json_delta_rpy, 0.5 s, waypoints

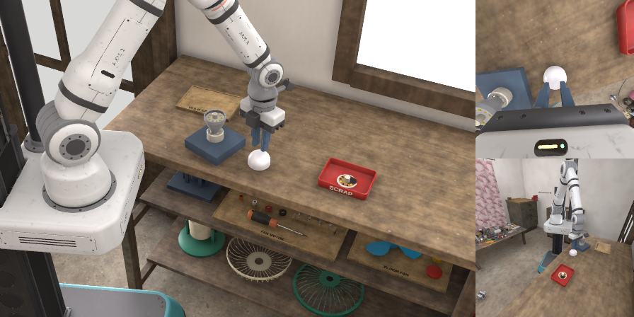R 461 241 71, -1 -1 -100, 78 -63 0, 21. Base. Camera 486 -969 1051, -5 76 -65, 100 8 2

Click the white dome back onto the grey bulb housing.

{"arm": {"position": {"x": 0.7, "y": -0.6, "z": -7.3}, "rotation": {"roll": 0.0, "pitch": -0.1, "yaw": 0.0}, "grip": 0.55}, "base": {"forward": 0.1, "left": 0.0, "turn_left": 0.0}}
